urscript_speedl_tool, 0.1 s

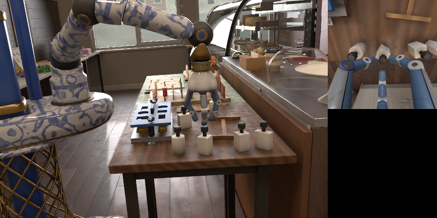R 100 293 890, 0 100 1, 84 1 -54, 37, tips 0 -26 147, 23 13 147, -23 13 147. Base. Camera 411, -2 27 96, 100 7 0

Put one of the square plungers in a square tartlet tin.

speedl(in_tool([0.003, 0.006, 0.004, 0.00, 0.00, 0.00]), a=5)
rq_move(189)
set_thumb([0.000, 0.000, 0.000])
set_index([0.000, 0.000, 0.000])
set_middle([0.000, 0.000, 0.000])
set_base([0.000, 0.000, 0.00])
